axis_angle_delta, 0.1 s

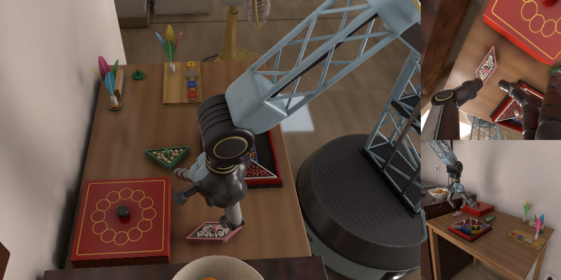R 760 179 91, 0 -6 -100, 20 -98 6, 32, tips 0 -29 175, 30 122 159, 0 27 178, -30 125 157. Base. Camera 924 576 818, -23 -61 -76, -94 34 0

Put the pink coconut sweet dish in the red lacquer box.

position: 1.1 1.1 -0.8; rotation: 0.08 -0.18 -0.98 3.6; gripper: 3.2; thumb: 0.0 0.0 0.0; index: 0.0 0.3 -0.3; middle: 0.0 0.0 0.0; ring: 0.0 0.0 0.0
base: 0.0 0.0 0.0
